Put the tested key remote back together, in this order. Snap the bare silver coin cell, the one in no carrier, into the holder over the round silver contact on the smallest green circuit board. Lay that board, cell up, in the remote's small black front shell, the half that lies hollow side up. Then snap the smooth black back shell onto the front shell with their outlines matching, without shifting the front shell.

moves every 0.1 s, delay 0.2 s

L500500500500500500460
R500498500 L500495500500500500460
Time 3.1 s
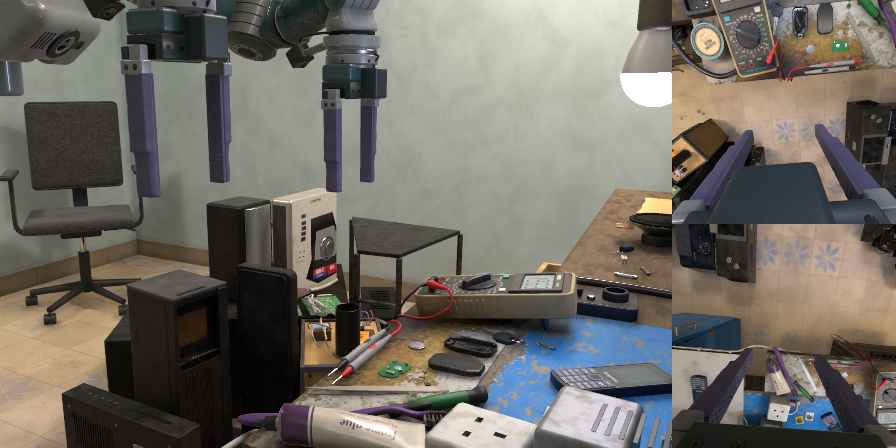C512 R466520382500600500548500588080e422464349 L504529441500600500452500412080e469477484

R500496500 L500487500500500500460
R500492500 L500475500
R500487500 L500464500e507479502
R500482500 L503466495500500500460e509476498
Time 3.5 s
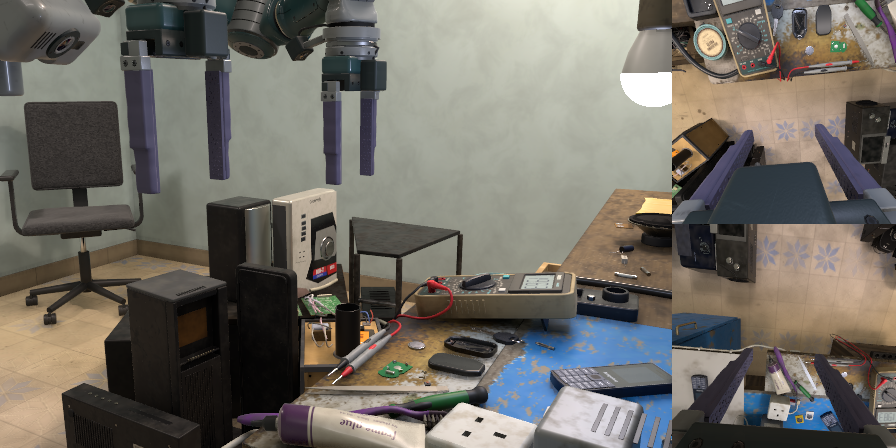C512 R466519382500600500548500588080e422464349 L504526441500600500452500412080e469476484

R501480500 L507476489500500500464e509480490
R500479500 L514488475499500499500e510487477
R500479500 L522496461498500497500e511490463
R500480500 L528499451498500496500
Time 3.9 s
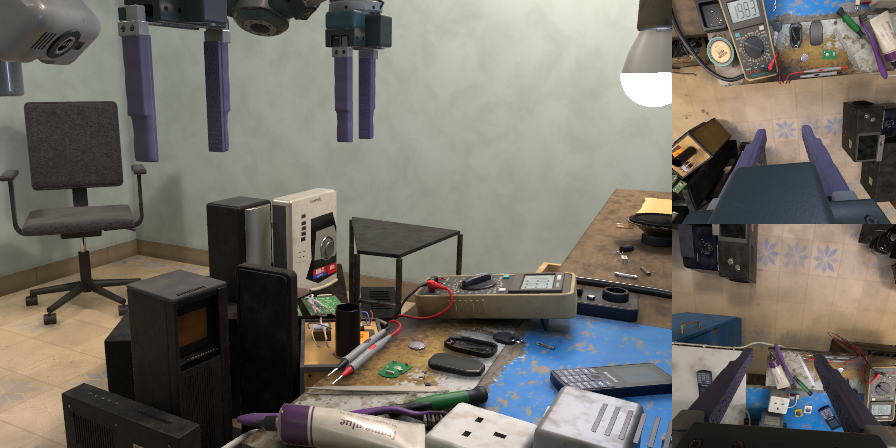C512 R466511382500600500548500588080e422460349 L506513438501600500452500412042e473468483

R500480500e501483500 L529500447498500496500
R500483500e501483500 L527500452498500496500
R500487499e500487500 L521501464
R500493500 L513501478499500497500
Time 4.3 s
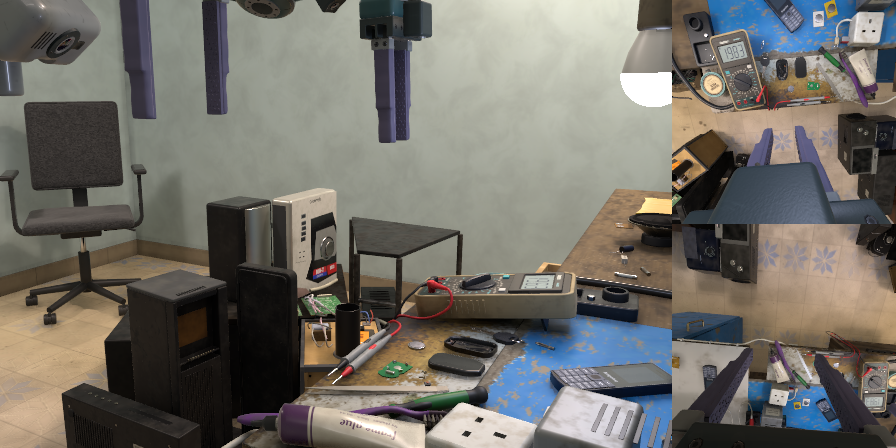C512 R466503382500600500548500588080e423455349 L517513418505600497452500412028e477463463

R500497500 L506501489
hold
hold
hold
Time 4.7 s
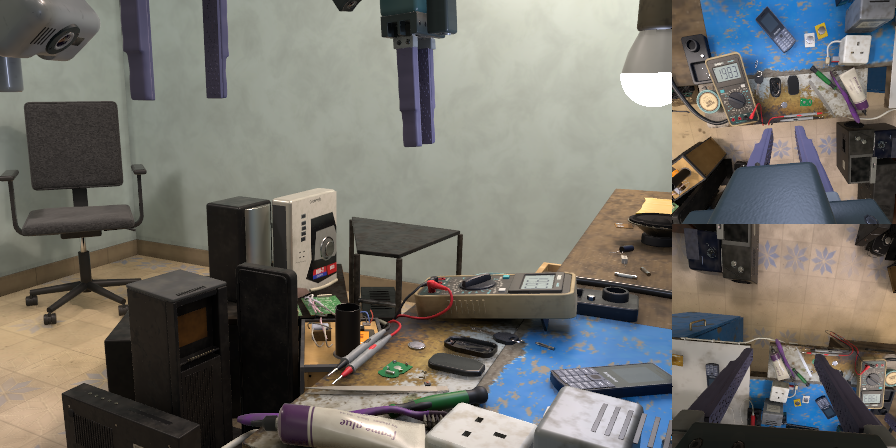C512 R466500382500600500548500588080e423451349 L521513411507600496452500412028e475459449

Re500500500 Le501502499
R500502500 L500502500
R500505500e500506500 L500505500e500506500
R499511500e500512500 L500511500e500511500
R499517500e500517500 L500517500e500517500
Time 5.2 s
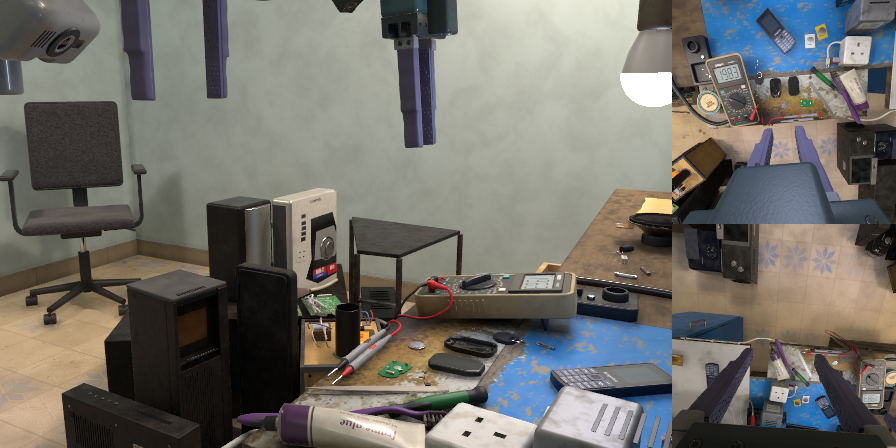C512 R466500382500600500548500588080e423451349 L522513411508600496452500412028e475460449

R500522500e500521500 L500522500e500521500
R500526500e500524500 L500526500e500524500
R500526500e500524499 L500526500e500524500
R500525500e500524499 L500525500e500523500
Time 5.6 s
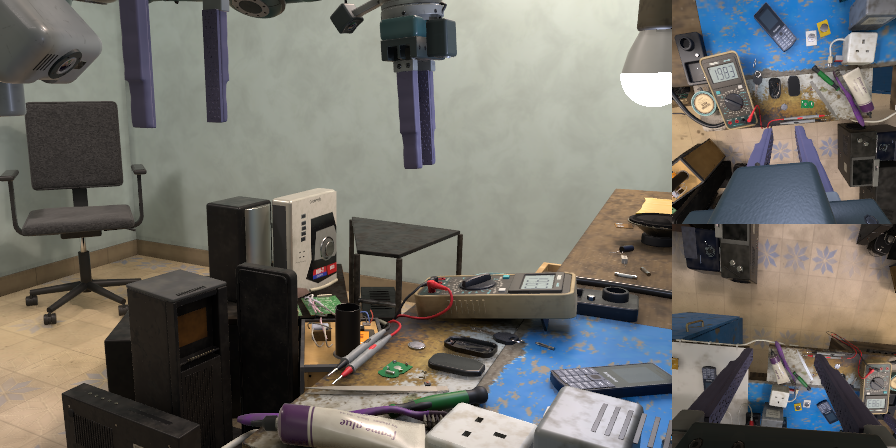C512 R466507382500600500548500588080e423458349 L522520411508600496452500412028e475466449

R501521500e500521500 L500521500e500522500
R500518500e500519500 L500519500e500519500
R500518500e500518500 L500518500e500518500
R500517500e500518500 L500517500e500517500
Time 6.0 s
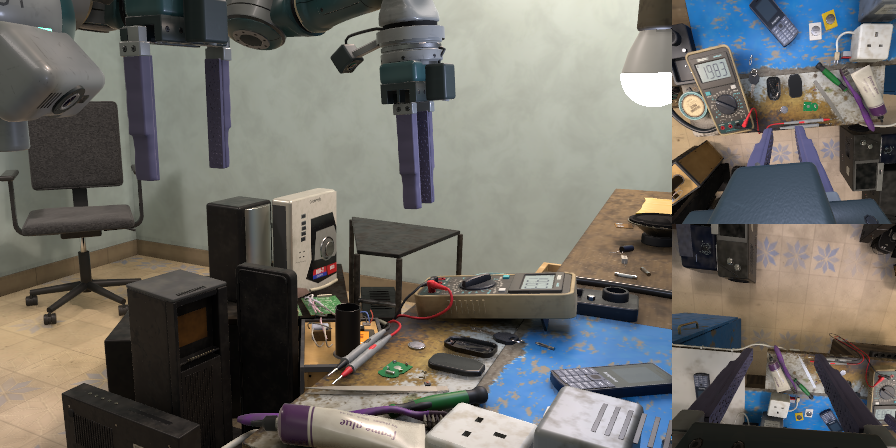C512 R466516382500600500548500588080e423468349 L522529411508600496452500412028e475476449

R500516500e500516500 L500516500e500516500
R500515500e500515500 L500516500e500516500
R500517500e500516500 L500517500e500517500
R500517500e500517500 L500516500e500517500
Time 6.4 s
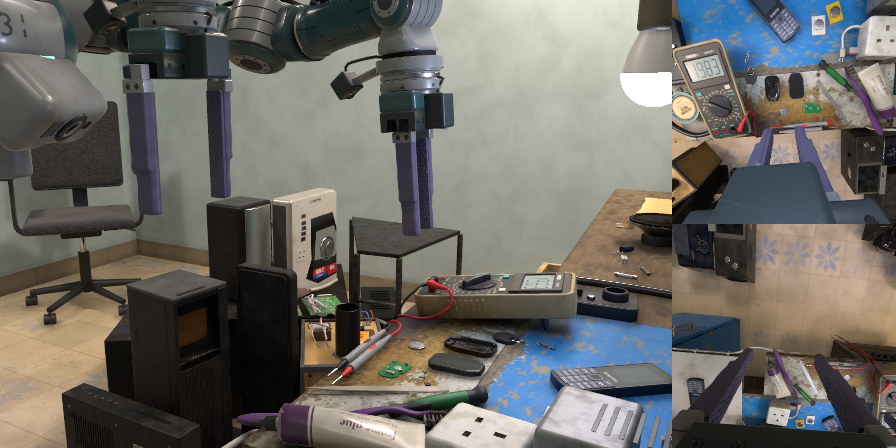C512 R466524382500600500548500588080e423475349 L522537411508600496452500412028e475483449

R500517500e500518500 L500517500e500517500
R500517500e500518500 L500518500e501517499
R500518500e500518500 L500518500e500518500
R500519500e500519500 L500519500e500519500
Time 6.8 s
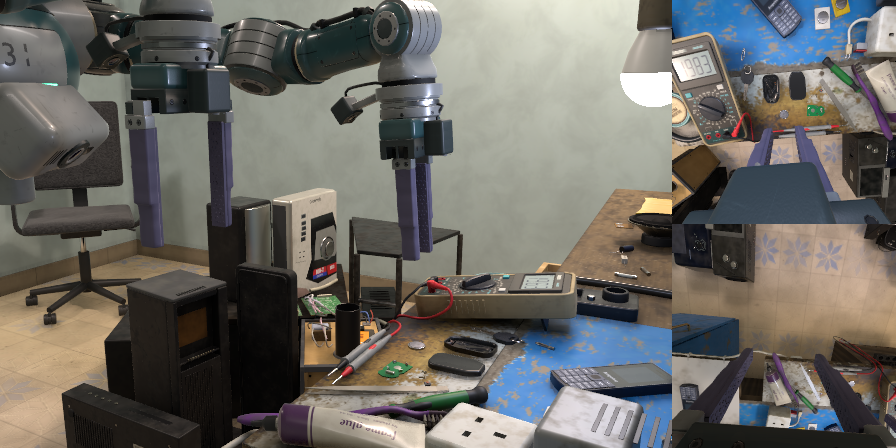C512 R466531382500600500548500588080e423482349 L522544411508600496452500412028e475490449

R500518500e500518500 L500518500e500518500
R500517500e500516500 L500517500e500517500
R500516500e500516500 L500516500e500517500
R500517500e500517500 L500516500e500517500
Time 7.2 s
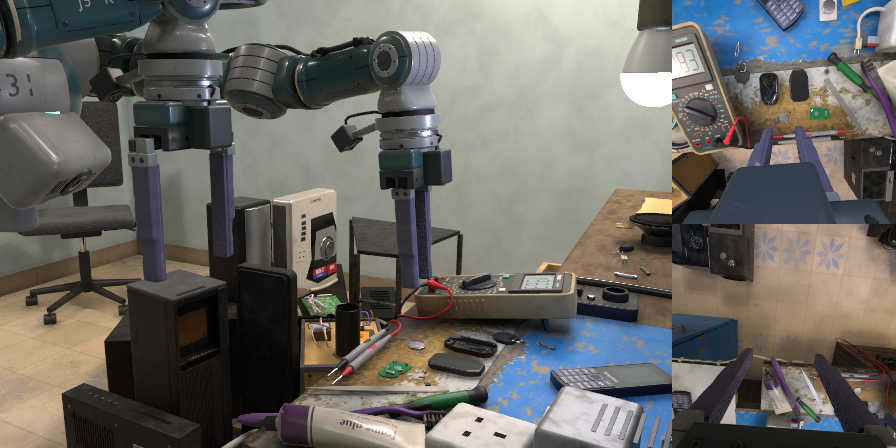C512 R466539382500600500548500588080e423489349 L522552411508600496452500412028e475497449

R500517500e500517500 L500516500e500517500
R500517500e500517500 L500517500e500517500
R500514500e500516500 L500515500e500516500
R500510500e500513501 L500511500e501513500
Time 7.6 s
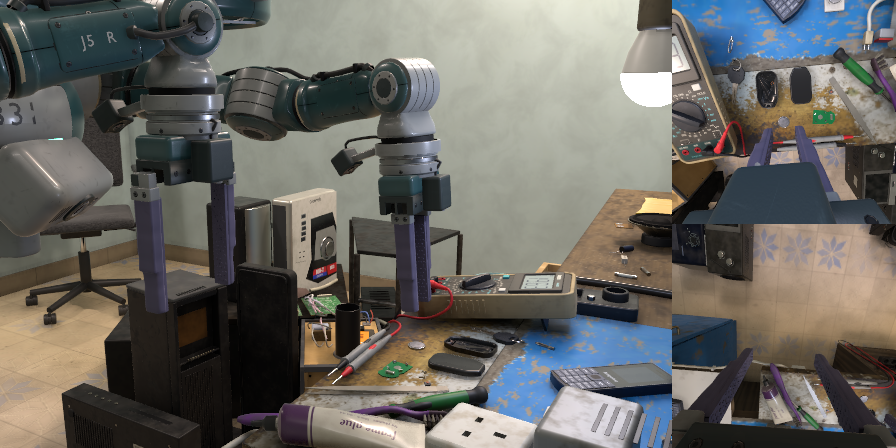C512 R466546382500600500548500588080e423496349 L522558411508600496452500412028e475504449

R500505500 Le501507500
hold
hold
hold
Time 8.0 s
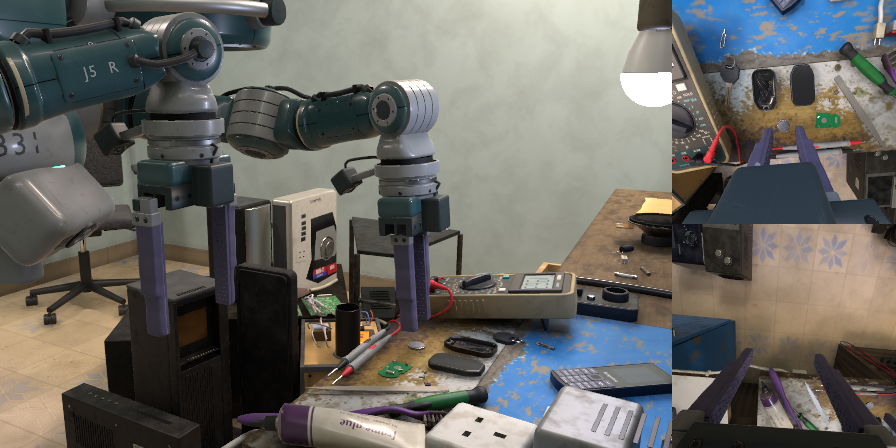C512 R466550382500600500548500588080e423501349 L522563411508600496452500412028e475509449

hold
R501500500502500499460 L499506501500500501500
R503499499504500497460 L498511501501500502500
R505498499508501495460 L498515501501500502500
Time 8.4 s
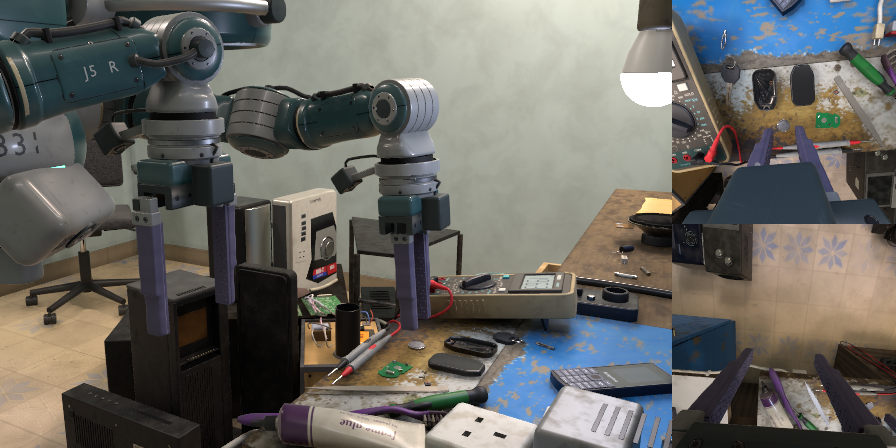C512 R466550382500600500548500588080e423501349 L522563411508600496452500412028e475509449

R507498498511501493460 L499515501
R508497498514501491460 L500511500500501501500
R509497499515501490460 L500506500
R510496498515501490464 L500503499500500500500
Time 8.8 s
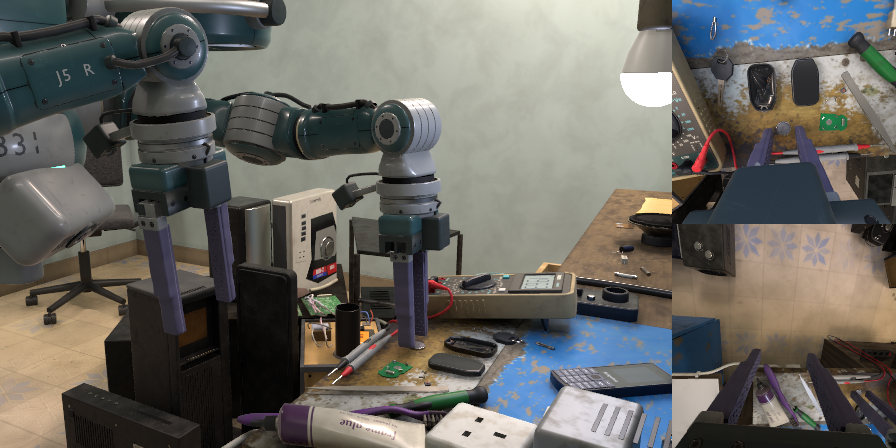C512 R468549382508599512548485586055e420503345 L521569411505600497452500412028e475511448

R510496498515501490500 L500503500500500500484
R510497498516502490500
R510497498516502490500
R510497498515501490500
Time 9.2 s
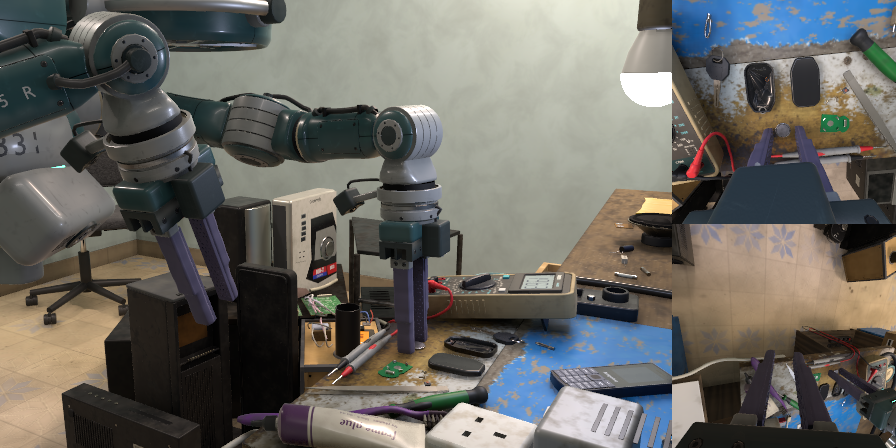C512 R472548381520593531546463581024e414509337 L521570411505600497451500413028e474512447

R510496498515501490500
R509496497515501490500
R509496498516501490500
R510497498516502490500 L500501500500500500493
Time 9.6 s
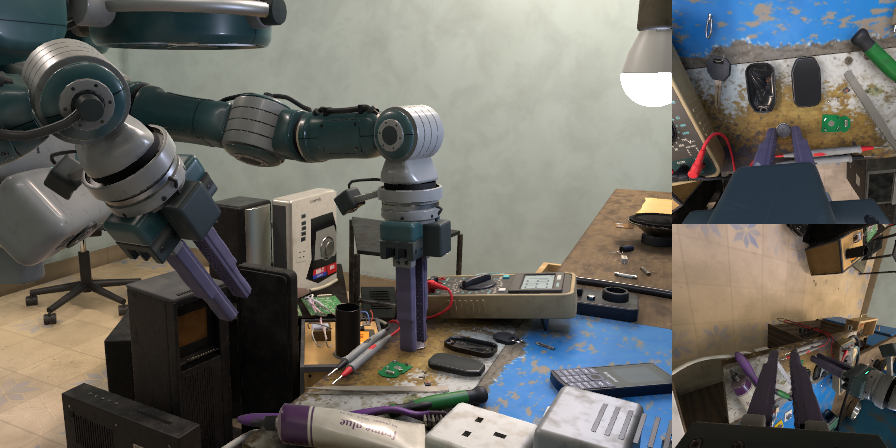C512 R477546380535578552540437567015e407516332 L521570411505600497451500413019e474512447

R509497498514502491500
R506498498509501494500
hold
Le498505500
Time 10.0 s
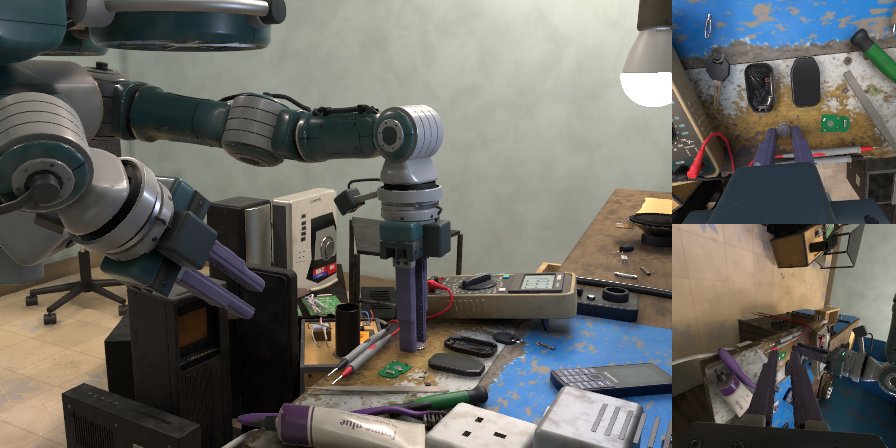C512 R480545380544562564533422553015e401523330 L521570411505600497451500413019e474512446

R503499500504501497500 L500497500
R506497500510501493500 L500490500
R509497498514501491500 L499475500500502500500
R510496498516501490500 L498462498500505500500
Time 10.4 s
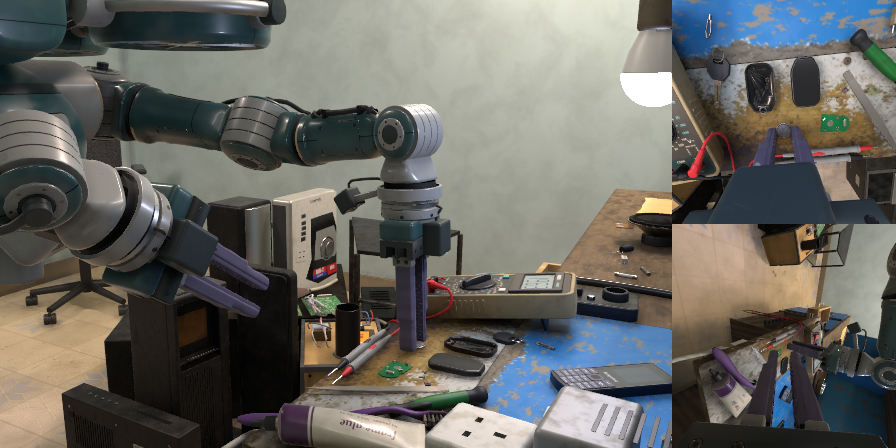C512 R482544379548555568529417547015e400525330 L521569411505600497451500413019e474512446

R511496498516501490500 L495453495500515500500
R510496498515502489500 L490452491500526500500
R510496498515502490500 L486462488500536500500
R510497498515502490500 L483474485500544500500
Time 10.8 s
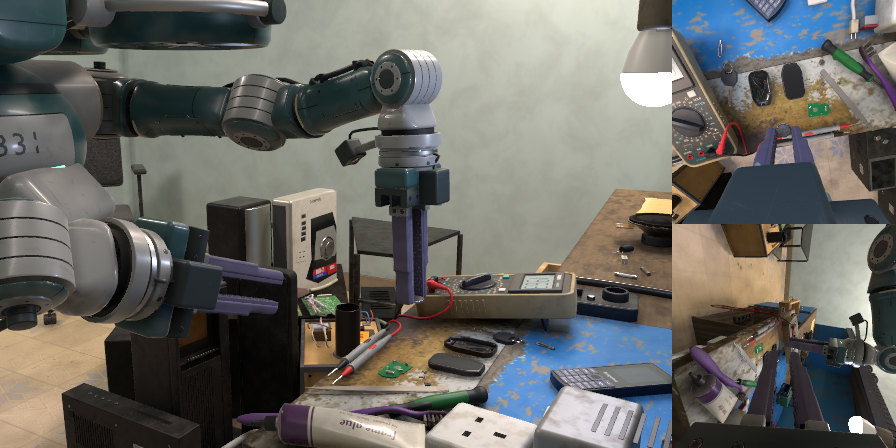C512 R485543379554535577519406529015e398533333 L520555410505600496443500418019e475506446

R511498501514501491500 L482487485500548501500
R512499505512501492500 L482495484500549500500
R514500512508501494500 L482499484500549500500
R517502518504501497500 L482500484500548500500
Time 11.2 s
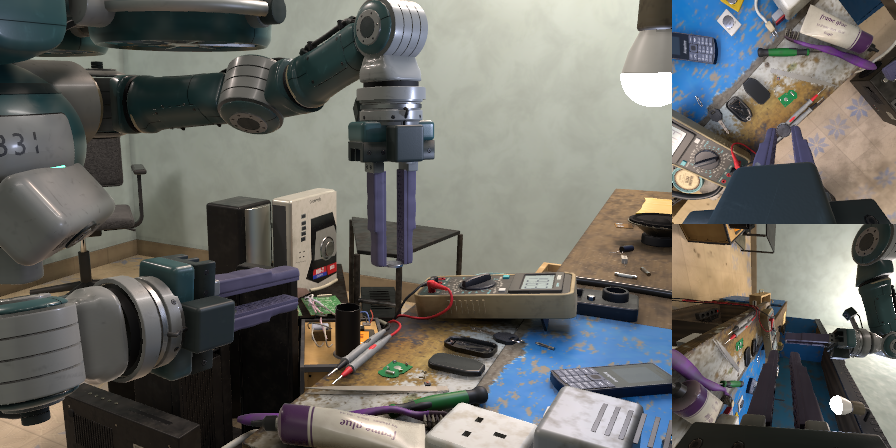C512 R490541378559507580504400506015e399539339 L513543404501600494404500471019e474500444

R518504521502501499500 L483500485499546501500
R517504520 L485500486499542501500
R512504516 L489500490500532500500
R508502510 L493500493500520500500
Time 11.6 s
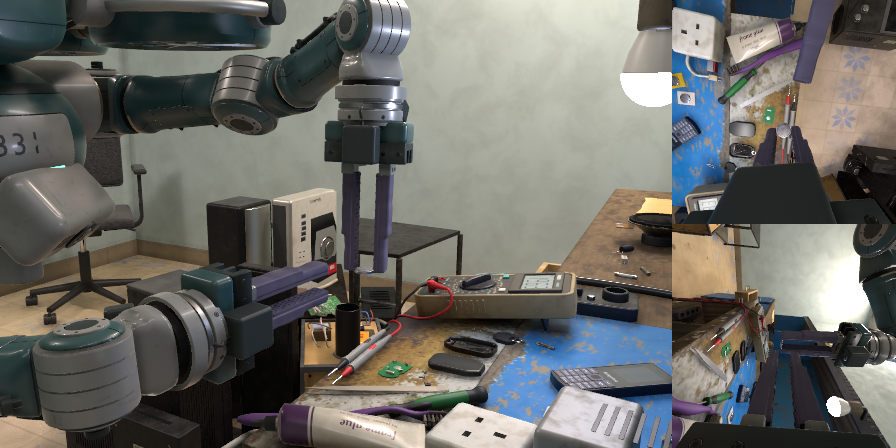C512 R496542385560500580500400500015e405541347 L507543398498600494405500530019e472500441

R504501505 L496500496499510500500
hold
R500501500 L500500501500501500500
hold
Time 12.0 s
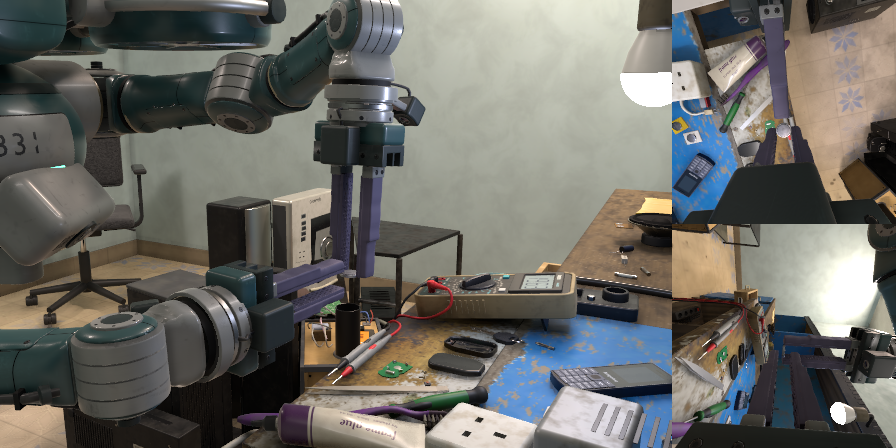C512 R500543390560500580500400500015e409540350 L503543394496600495420500559019e471500438

L500500500
hold
R502500502
R504500505
R506500507
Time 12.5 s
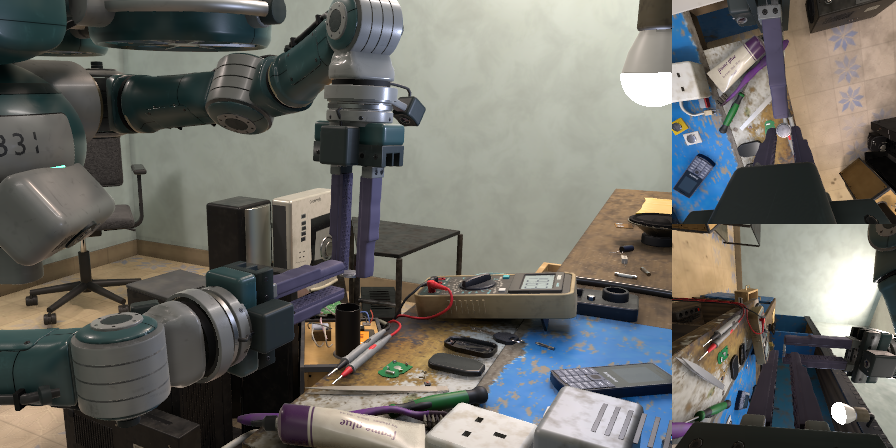C512 R500543390560500580500400500015e409540350 L503543395496600495420500560019e471500438

R506500507
R504500505
hold
hold
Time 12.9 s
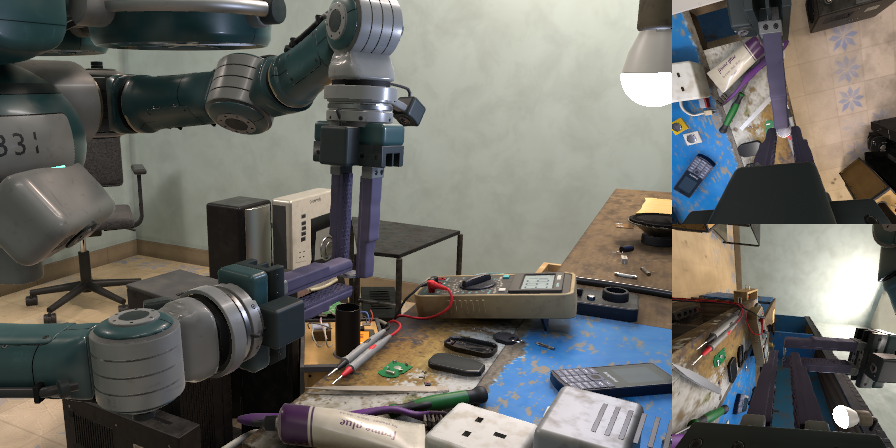C512 R502543392560500580500400500015e411539352 L503543395496600495420500560019e471500438

R500500500500500500486
hold
hold
hold
hold
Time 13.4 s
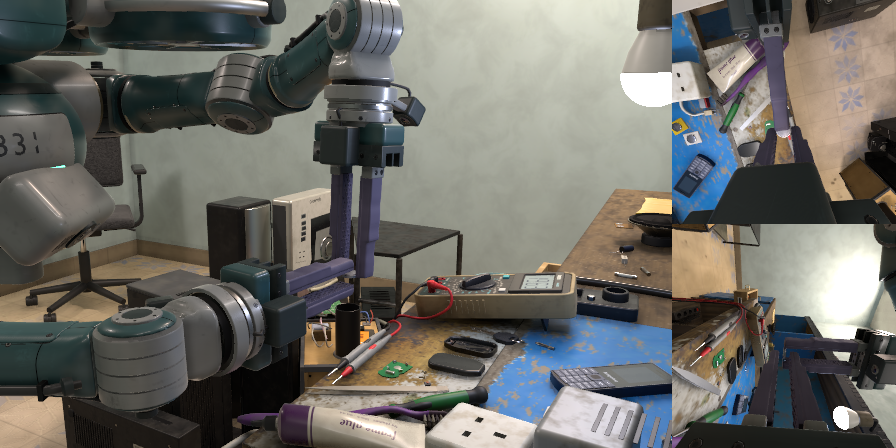C512 R502543393560500580500400500008e411539353 L503543395496600495420500560019e471500438

hold
L500500500500500500515
hold
hold
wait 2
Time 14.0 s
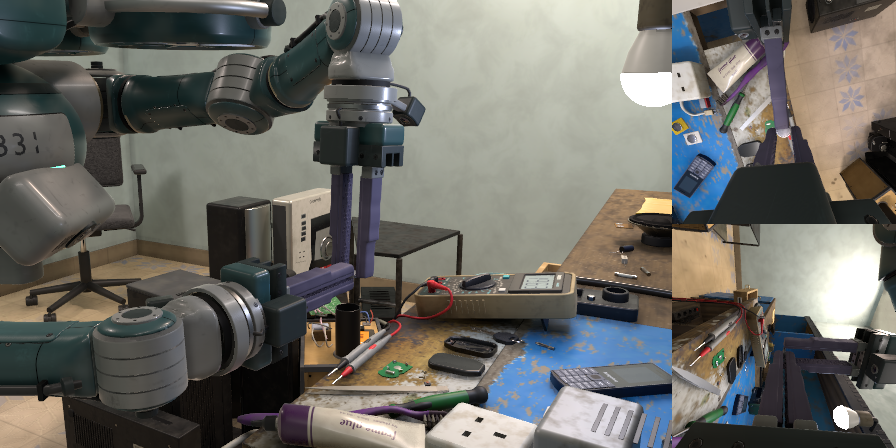C512 R502543393560500580500400500002e411539353 L503543395496600495420500560019e471500438

hold
R500500500501500501500
R500500500505500506500 L500500500501500499500
R500500500510500513500e501497496 L500500500502500499500
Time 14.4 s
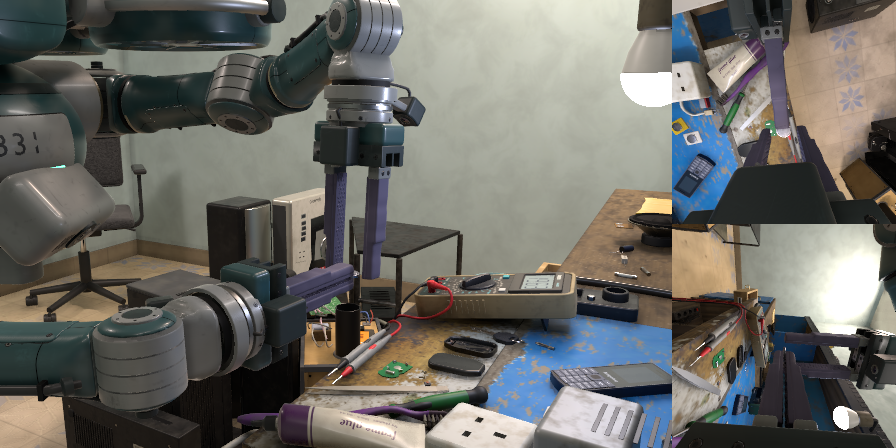C512 R502543393560500580500400500002e411539353 L503543395496600495420500560034e471500438

R500500500518500523500 L500500500503500498500
R500500499524500532500 L500500500503500497500
R500500500529500539500 L500500500503500498500
R500500500532500542500 L500500500502500499500
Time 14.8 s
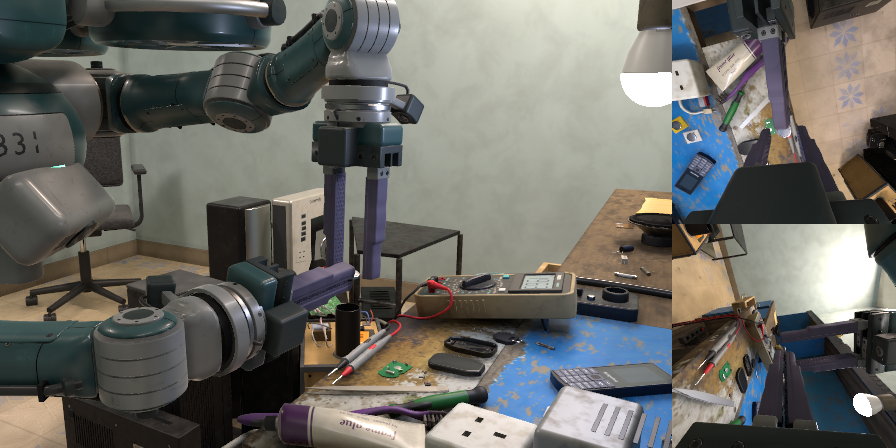C512 R502543393560500580518403486002e411539352 L503543395497600497420500560034e471500437

R500500500533500543500
R500500500533500543500
R500500500533500543500e501495495
R500500500533500543500
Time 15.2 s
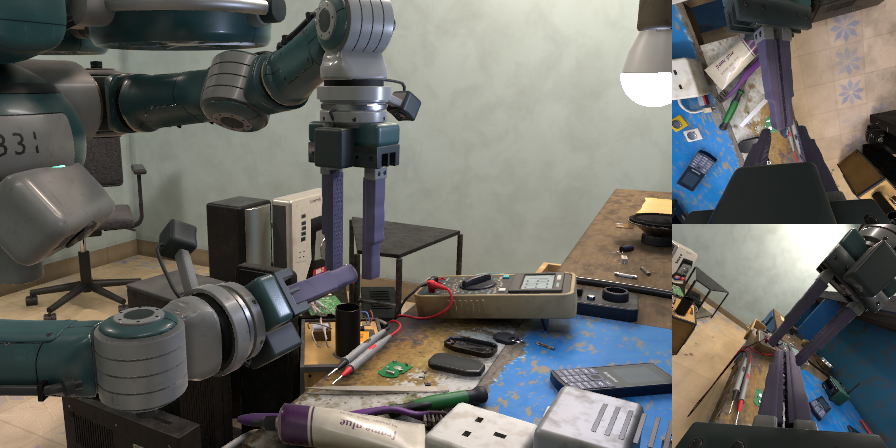C512 R502543393560500580570451448002e411538350 L503543395500600500420500560034e470499436

R500500499533500544500
R500500500533500544500
R500500500533500543500
R500500500533500543500
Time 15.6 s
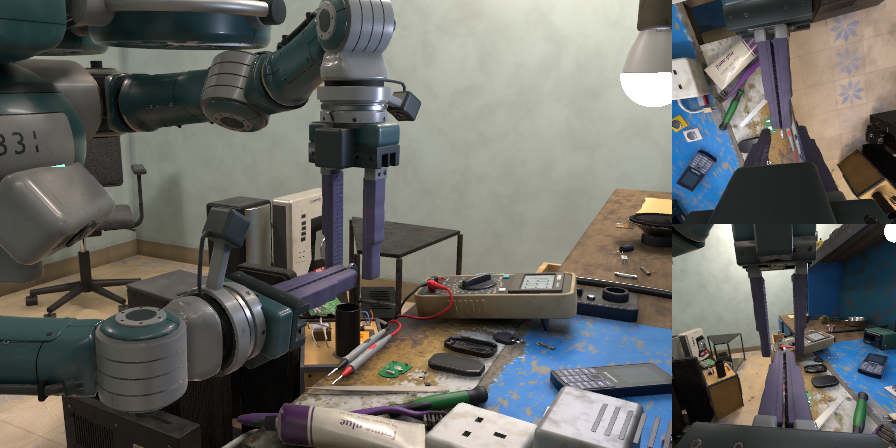C512 R502543393560500580578525442002e411536349 L503543395500600500420500560034e470499436

R500500500533500543500
R500500500532500543500
R500500500530500540500
R500500500526500535500
